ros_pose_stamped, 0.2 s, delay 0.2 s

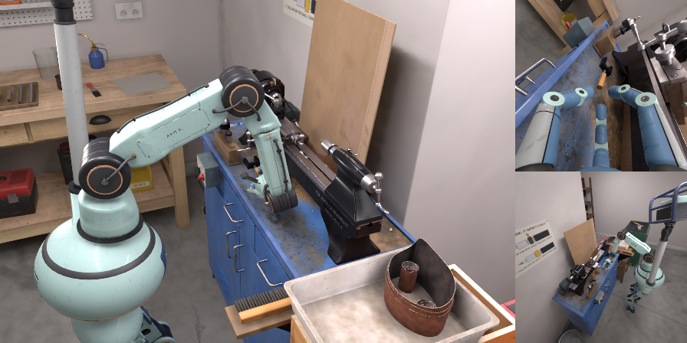R 469 169 917, 14 94 -32, 89 3 45, 26, tips 0 -21 147, 18 10 147, -18 11 147. Base. Camera -34 -1054 1755, 32 79 -52, 93 -37 0
pose: {position: {x: 0.4685, y: 0.1688, z: 0.9173}, orientation: {x: -0.465, y: -0.668, z: -0.520, w: 0.259}}
gripper: {position: 0.0259}
thumb: {thumb_x: 0.0000, thumb_y: -0.0213, thumb_z: 0.1467}
index: {index_x: 0.0179, index_y: 0.0105, index_z: 0.1468}
middle: {middle_x: -0.0179, middle_y: 0.0105, middle_z: 0.1468}
base: {forward: 0.0000, left: 0.0000, turn_left: 0.000}

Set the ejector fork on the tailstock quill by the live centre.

pose: {position: {x: 0.4916, y: 0.2510, z: 0.8988}, orientation: {x: -0.463, y: -0.694, z: -0.492, w: 0.248}}
thumb: {thumb_x: 0.0000, thumb_y: -0.0215, thumb_z: 0.1462}
index: {index_x: 0.0187, index_y: 0.0104, index_z: 0.1464}
middle: {middle_x: -0.0187, middle_y: 0.0105, middle_z: 0.1465}
